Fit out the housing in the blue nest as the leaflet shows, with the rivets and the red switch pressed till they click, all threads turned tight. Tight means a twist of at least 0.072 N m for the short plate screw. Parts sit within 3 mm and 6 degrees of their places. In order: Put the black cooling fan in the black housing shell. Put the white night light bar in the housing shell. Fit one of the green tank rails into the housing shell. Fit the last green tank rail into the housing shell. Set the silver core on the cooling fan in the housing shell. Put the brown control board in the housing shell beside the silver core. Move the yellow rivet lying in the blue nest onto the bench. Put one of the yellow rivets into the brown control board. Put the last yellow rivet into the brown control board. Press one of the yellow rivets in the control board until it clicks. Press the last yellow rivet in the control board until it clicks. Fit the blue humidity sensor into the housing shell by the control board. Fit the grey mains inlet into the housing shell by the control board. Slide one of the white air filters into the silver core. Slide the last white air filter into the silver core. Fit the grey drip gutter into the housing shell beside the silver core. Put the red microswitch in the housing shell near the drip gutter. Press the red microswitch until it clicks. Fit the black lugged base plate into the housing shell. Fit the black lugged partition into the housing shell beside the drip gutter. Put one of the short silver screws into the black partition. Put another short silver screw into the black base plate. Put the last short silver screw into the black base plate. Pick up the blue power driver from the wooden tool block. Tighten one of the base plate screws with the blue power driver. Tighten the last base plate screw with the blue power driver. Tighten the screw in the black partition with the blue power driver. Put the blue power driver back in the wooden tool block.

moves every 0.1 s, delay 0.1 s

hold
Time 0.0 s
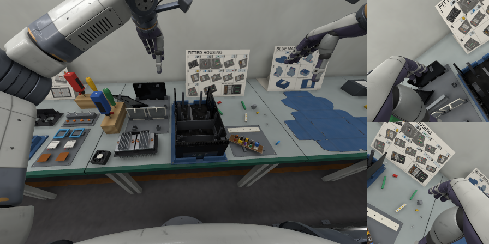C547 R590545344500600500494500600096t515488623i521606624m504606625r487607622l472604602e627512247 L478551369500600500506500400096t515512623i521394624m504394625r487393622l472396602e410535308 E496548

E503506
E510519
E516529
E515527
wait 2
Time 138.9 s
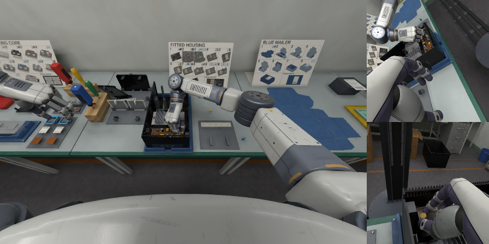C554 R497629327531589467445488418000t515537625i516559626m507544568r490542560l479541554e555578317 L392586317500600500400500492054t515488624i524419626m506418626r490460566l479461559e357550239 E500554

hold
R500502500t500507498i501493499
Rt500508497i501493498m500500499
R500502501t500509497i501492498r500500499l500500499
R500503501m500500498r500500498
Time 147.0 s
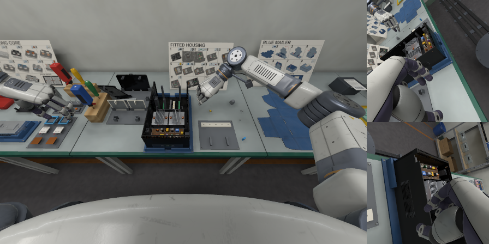C554 R523611358475594521429497430012t515527625i515566625m506544575r490540566l478539559e602570304 L392586317500600500400500492054t515488624i524419626m506418626r490460566l479461559e357550239 E500554

R525502522515506512500
R525504522515506512500
R525508522515506511500
R525516522515506511500
R523525521515506510500
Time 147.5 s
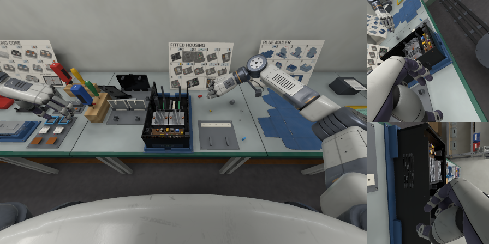C554 R536612372460577550422499438012t515527625i515566625m506544575r490540566l478539559e611577295 L392586317500600500400500492054t515488624i524419626m506418626r490460566l479461559e357550239 E500554

R517539516512505508500e502523486
R512550511508503505500
R506555505
R501552502
R500543500
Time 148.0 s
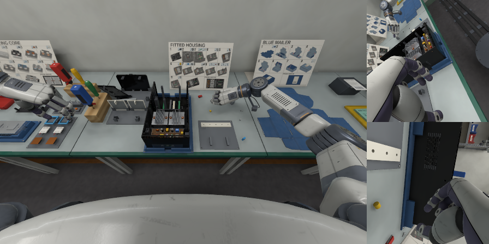C554 R544631379455562564418500443012t515527625i515566625m506544575r490540566l478539559e610588289 L391586317500600500400500492054t515488624i524419626m506418626r490460566l479461559e357550239 E500554

R500530499
R500515499e497504500
R500506500
hold
hold
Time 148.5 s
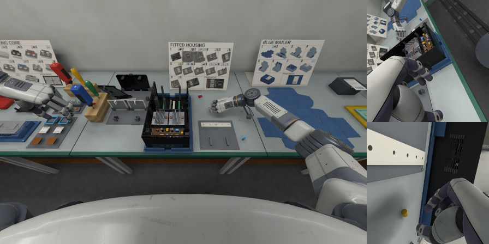C554 R544644379456562565418500443012t515527625i515566625m506544575r490540566l478539559e607594289 L392586317500600500400500492054t515488624i524419626m506418626r490460566l479461559e357550239 E500554

hold
R500508500500504501500
R499517500501507501500
R499520499501506501500
R499516500500503500500
R500514500500502500500
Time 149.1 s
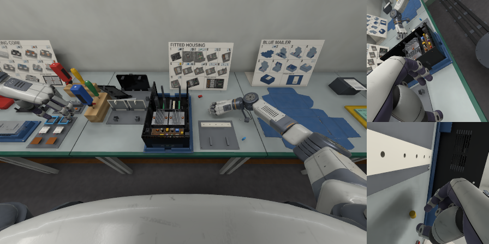C554 R544650379459561568414500448012t515527625i515566625m506544575r490540566l478539559e606597287 L392586317500600500400500492054t515488624i524419626m506418626r490460566l479461559e357550239 E500554

R500513500
R500509500
R500503500
hold
Rt501506500i500496500
hold
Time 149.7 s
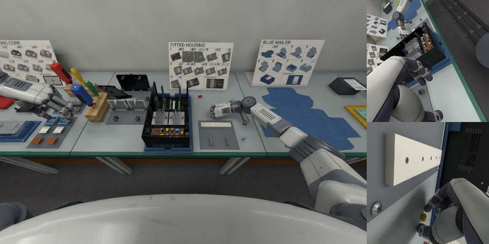C554 R544654379460561568413500450012t514527625i515566625m506544575r490540566l478539559e604599287 L392586317500600500400500492054t515488624i524419626m506418626r490460566l479461559e357550239 E500554

Rt501506500i501496500
Rt501505500i501495500
Rt501505500i501495500
Rt500505500i500494500
Rt500505500i501494500
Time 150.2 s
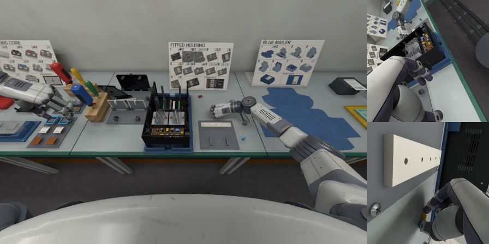C554 R544654379460561568413500450002t515535625i516561626m506544575r490540566l478539559e604599287 L392586317500600500400500492054t515488624i524419626m506418626r490460566l479461559e357550239 E500554

Rt501503499i501496499
Rt501507497i501492497m500500498r500500498l501500499
Rt501507497i501491496m500500497r500500497l501500497
Rt501509497i502490497m500500497
Rt501508498m500500497r500500497l501500497
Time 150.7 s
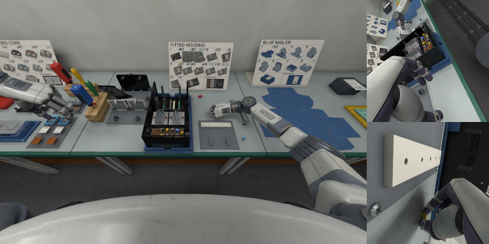C554 R544654379460561568413500450000t515537624i516559626m506544573r491540564l479539558e604599287 L392586317500600500400500492054t515488624i524419626m506418626r490460566l479461559e357550239 E500554

R501501500m500500497r500500497
R501498501m500500497l500500498
R501495501m500500497r499500497l500501498
R500490501t501507498i501492498m500500497r499501498
R500487500t500505498i500494498l500501499
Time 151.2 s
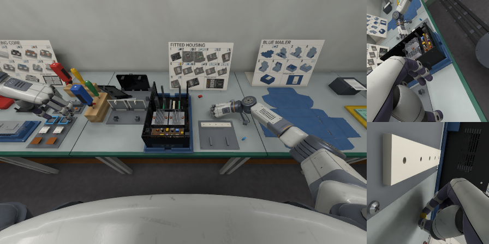C554 R544653379460561568413500450000t515537625i516559626m507544568r490540560l479539554e605599287 L392586316500600500400500492054t515488624i524419626m506418626r490460566l479461559e357550239 E500554

R500485500t500506498r500501500e507491501
R500485500m500500501l500500501
R500489500r500501501
R500496500
hold
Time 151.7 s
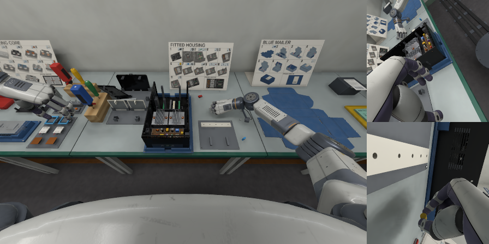C554 R544647379460561568413500450000t515536624i516559626m507544567r490541559l478540554e608595287 L392586317500600500400500492054t515488624i524419626m506418626r490460566l479461559e357550239 E500554

hold
hold
R500487500
R500473500
R500455500
R499447499e516475501
